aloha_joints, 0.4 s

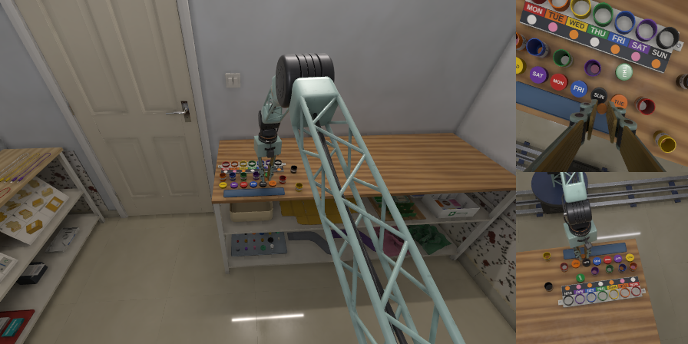R joints -6 65 67 1 47 -6, 1020 101 73, 2 1 -100, 19 -98 -1, 21. Torso joints 208. Camera 66 204 870, 78 -5 -62, -6 -100 0
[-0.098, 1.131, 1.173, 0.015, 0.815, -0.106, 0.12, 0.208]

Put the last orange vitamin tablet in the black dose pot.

[-0.011, 1.208, 0.968, 0.011, 0.932, -0.188, 0.10, 0.208]
